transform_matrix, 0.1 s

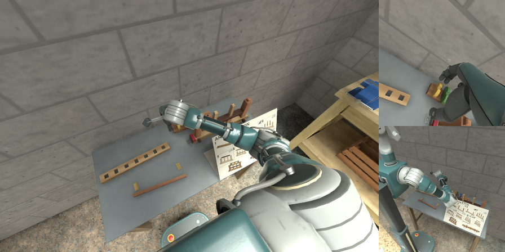R 535 -130 278, 4 2 -100, 100 -5 4, 64, tips 15 8 124, 23 86 125, 6 86 125, -9 40 66, -21 39 59. Base. Head -27 56. Camera 117 -36 866, 50 -25 -83, -45 -89 0
matrix: 0.053 0.998 0.039 0.535 0.998 -0.054 0.017 -0.130 0.019 0.038 -0.999 0.278; gripper: 0.064; thumb: 0.015 0.008 0.124; index: 0.023 0.086 0.125; middle: 0.006 0.086 0.125; ring: -0.009 0.040 0.066; little: -0.021 0.039 0.059
base: 0.000 0.000 0.000
head: -0.470 0.977

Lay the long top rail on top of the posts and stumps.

matrix: 0.035 0.998 0.047 0.536 0.998 -0.038 0.057 -0.077 0.059 0.045 -0.997 0.269; middle: 0.006 0.087 0.125; little: -0.021 0.040 0.059
